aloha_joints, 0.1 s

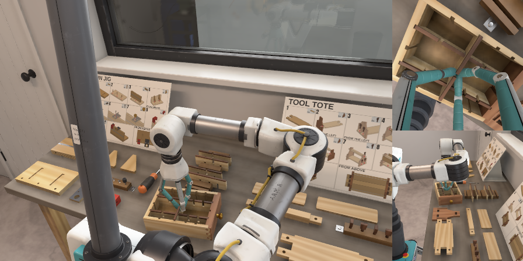R joints 110 17 -88 111 -80 92 -8, 389 66 57, 2 -1 -100, 21 -98 1, 1, tips 0 -9 199, 4 4 199, -4 4 199. Torso joints 219. Base. Camera -216 -365 831, 73 41 -55, 44 -89 -9
[1.927, 0.292, -1.531, 1.934, -1.392, 1.604, -0.140, 0.00, 0.000, -0.009, 0.199, 0.004, 0.004, 0.199, -0.004, 0.004, 0.199, 0.219, 0.000, 0.000, 0.000]

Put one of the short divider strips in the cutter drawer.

[1.919, 0.292, -1.539, 1.940, -1.403, 1.596, -0.135, 0.00, 0.000, -0.006, 0.198, 0.001, 0.002, 0.198, -0.001, 0.002, 0.198, 0.219, 0.000, 0.000, 0.000]
